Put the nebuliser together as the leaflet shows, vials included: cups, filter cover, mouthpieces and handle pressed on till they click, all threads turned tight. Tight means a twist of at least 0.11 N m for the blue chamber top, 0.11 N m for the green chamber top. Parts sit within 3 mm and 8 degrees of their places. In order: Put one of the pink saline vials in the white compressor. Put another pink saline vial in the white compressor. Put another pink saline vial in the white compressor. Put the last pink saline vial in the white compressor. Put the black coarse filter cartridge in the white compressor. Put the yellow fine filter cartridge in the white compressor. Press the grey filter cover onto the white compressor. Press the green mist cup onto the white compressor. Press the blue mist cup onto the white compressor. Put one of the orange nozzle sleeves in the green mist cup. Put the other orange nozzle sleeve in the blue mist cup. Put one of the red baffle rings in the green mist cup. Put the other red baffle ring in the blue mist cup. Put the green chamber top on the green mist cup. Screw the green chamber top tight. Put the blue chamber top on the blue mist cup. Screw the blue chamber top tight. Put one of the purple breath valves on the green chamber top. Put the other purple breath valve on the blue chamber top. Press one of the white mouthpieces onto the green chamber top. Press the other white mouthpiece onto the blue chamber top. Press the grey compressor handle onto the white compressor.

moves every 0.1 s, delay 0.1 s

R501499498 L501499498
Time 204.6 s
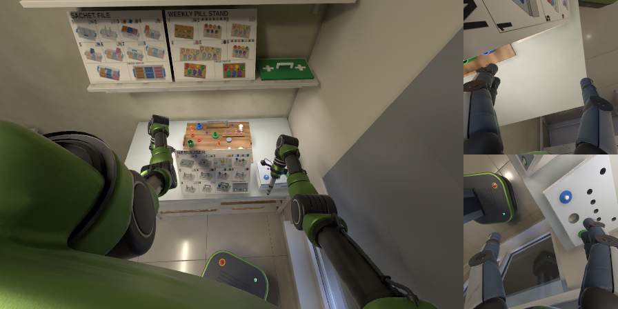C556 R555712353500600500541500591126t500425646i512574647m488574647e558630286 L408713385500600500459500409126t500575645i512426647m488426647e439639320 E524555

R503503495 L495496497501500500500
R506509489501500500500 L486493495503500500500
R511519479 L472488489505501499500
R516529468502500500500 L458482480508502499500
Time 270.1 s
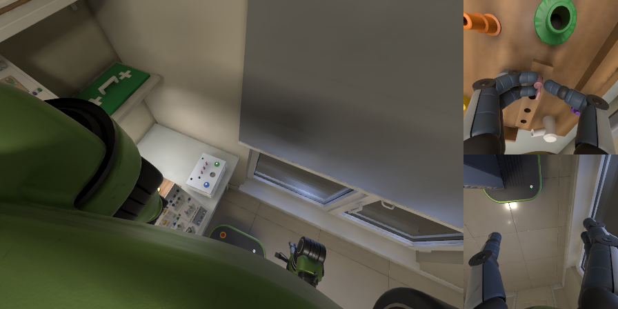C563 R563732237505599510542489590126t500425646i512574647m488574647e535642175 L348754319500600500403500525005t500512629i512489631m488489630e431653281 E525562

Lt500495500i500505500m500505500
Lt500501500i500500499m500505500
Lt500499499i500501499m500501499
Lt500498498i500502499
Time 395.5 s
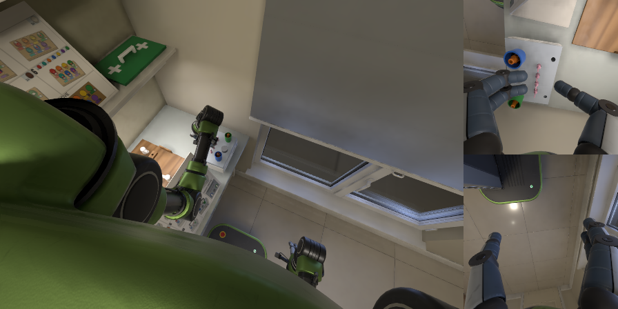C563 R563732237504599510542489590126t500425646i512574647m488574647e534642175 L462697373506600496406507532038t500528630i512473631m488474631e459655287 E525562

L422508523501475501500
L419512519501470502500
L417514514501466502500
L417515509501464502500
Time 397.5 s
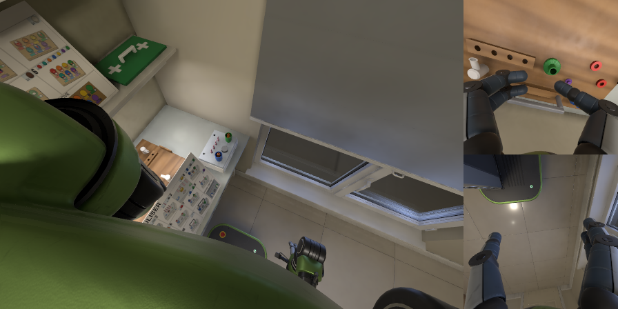C563 R563732237505599510542489590126t500425646i512574647m488574647e535642175 L362719334501600501479501402038t500528630i512473631m488474631e428649292 E525562

L480512425499481501500
L485514432499483501500
L489518446499486501500
L493522460499489500500
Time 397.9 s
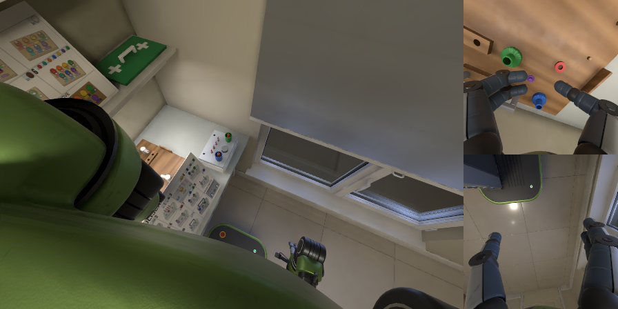C563 R563732237505599510542489590126t500425646i512574647m488574647e535642175 L355723311500600500500500400038t500528630i512473631m488474631e428651284 E525562

L497522476
L499519488
L500512495
L501506498
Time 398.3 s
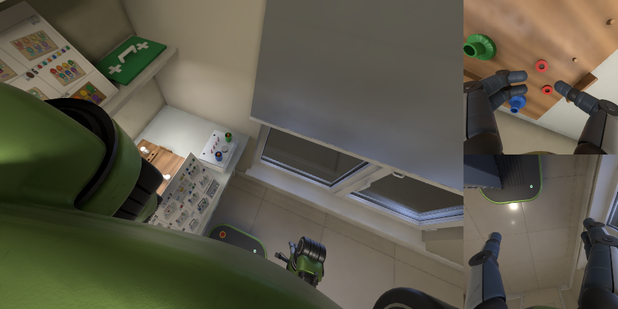C563 R563732237505599510542489590126t500425646i512574647m488574647e535642175 L354730303500600500507500400038t500528630i512473631m488474631e426651283 E525562

hold
hold
L501500500
hold
hold
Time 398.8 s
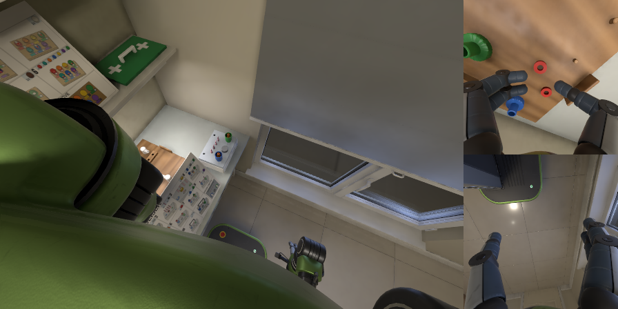C563 R563732237505599510542489590126t500425646i512574647m488574647e535642175 L354732303500600500507500400038t500528630i512473631m488474631e426651283 E525562

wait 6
L501499499
hold
hold
L501506499
L501514499
L501522499
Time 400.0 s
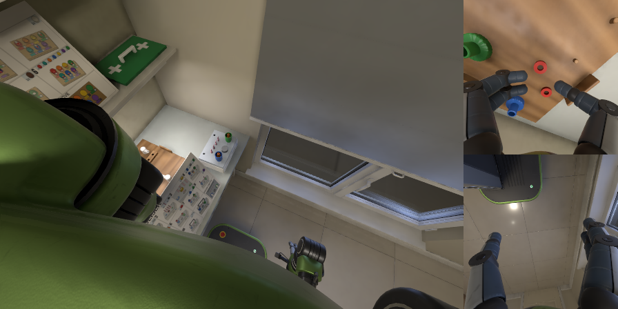C563 R563732237505599510542489590126t500425646i512574647m488574647e535642175 L354733303500600500507500400038t500528630i512473631m488474631e425650283 E525562

L501526499
L501528499
L501528499
L501524500
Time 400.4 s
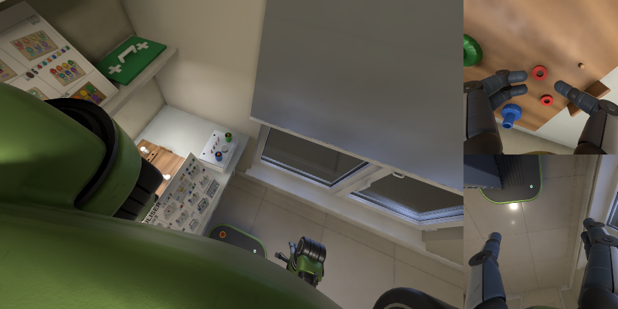C563 R563732237505599510542489590126t500425646i512574647m488574647e535642175 L354741302500600500507500400038t500528630i512473631m488474631e421649285 E525562

L501519499
L501511500
hold
hold
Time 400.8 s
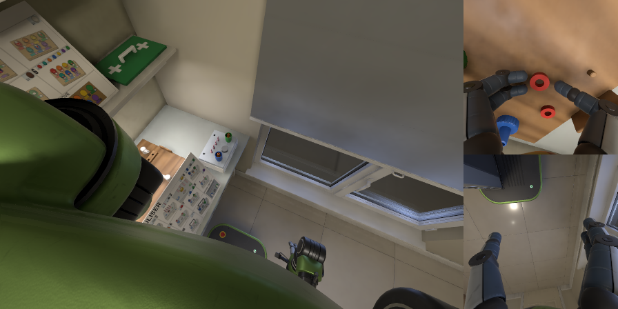C563 R563732237505599510542489590126t500425646i512574647m488574647e535642175 L354747302500600500507499400038t500528629i512473631m488474631e419647287 E525562

Lt500496500i500504500m500505499
Lt500489500i500510500
Lt500490500i500505500m500505500
Lt500495500i500505500m500505500
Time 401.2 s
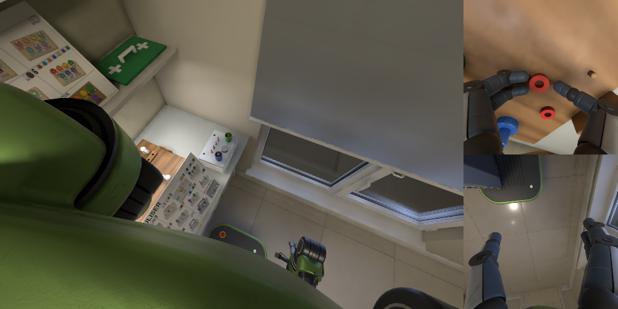C562 R563732237505599510542489590126t500425646i512574647m488574647e535642175 L354747302500600499507499400027t500522629i512479631m488477630e418647287 E525562

Lt500497500i500504500m500505500
Lt500500501i500501500m500501500
Lt500497499i500501499m500501499
Li500501499
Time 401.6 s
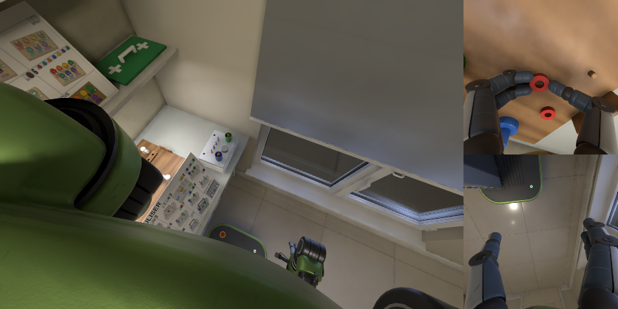C563 R563732237505599510542489590126t500425646i512574647m488574647e535642175 L354747302500600500507500400022t500519629i512481631m488480631e418647287 E525562

Lt500496498i500502499m500502499
Lt500497499
hold
hold
L501492500
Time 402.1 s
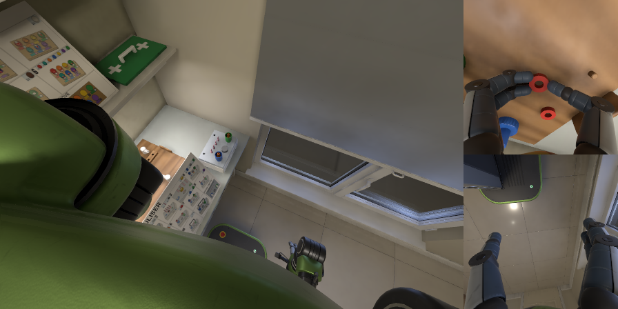C563 R563732237505599510542489590126t500425646i512574647m488574647e535642175 L354747302500600500507500400021t500518629i512481631m488480631e418647287 E525562

L501482503
L504471514498504497500
L509463528496508493500
L516461547494513489500
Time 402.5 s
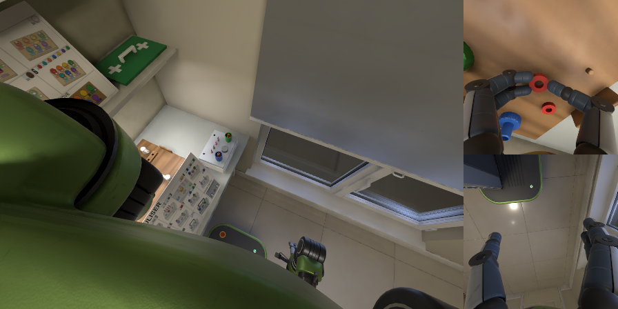C563 R563732237505599510542489590126t500425646i512574647m488574647e535642175 L354742305502600499505499400021t500518629i512481631m488480631e421648287 E525562

L524463562493516486500
L531467571493519486500
L537470574493519487500
L543474574495520490500
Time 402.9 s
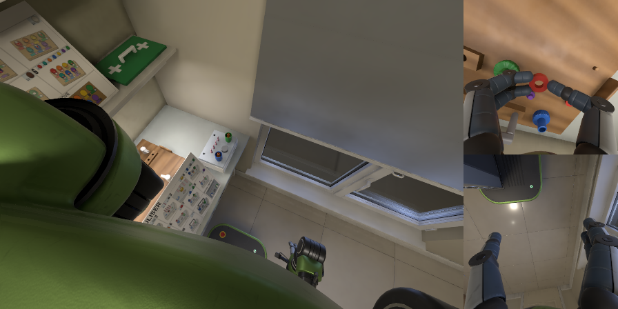C563 R563732237505599510542489590126t500425646i512574647m488574647e535642175 L362730324514598489486491401020t500518629i512481631m488480631e419644299 E525562

L547477573497519492500
L552482570499519495500
L555485568501519498500
L560490564504518500500
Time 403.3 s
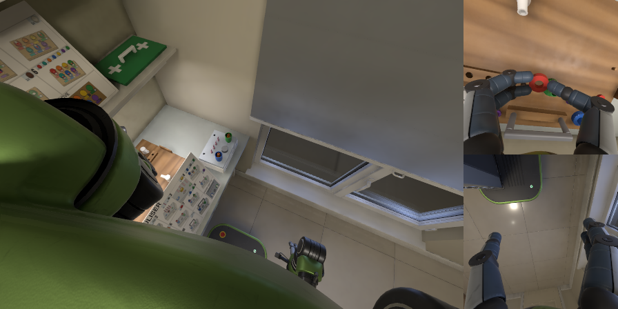C563 R563732237505599510542489590126t500425646i512574647m488574647e535642175 L377723347519597482465489407020t500518629i512481631m488480631e424640311 E525562

L563493561506518502500
L568497556508518504500
L572500551510519506500
L577501543511522508500
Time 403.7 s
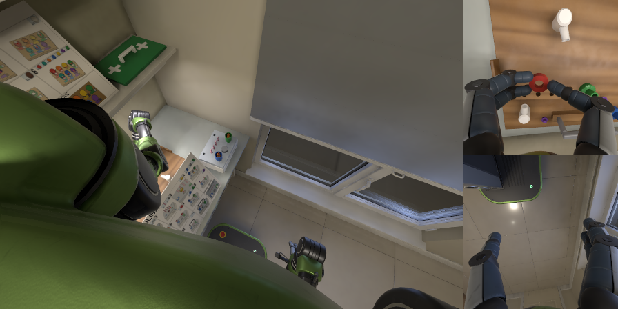C563 R563732237505599510542489590126t500425646i512574647m488574647e535642175 L397721367512598484447493416020t500518629i512481631m488480631e436641316 E525562

L580498537510525508500
L582492532506527506500
L582484530502529504500
R500500499 L582478528498530501500
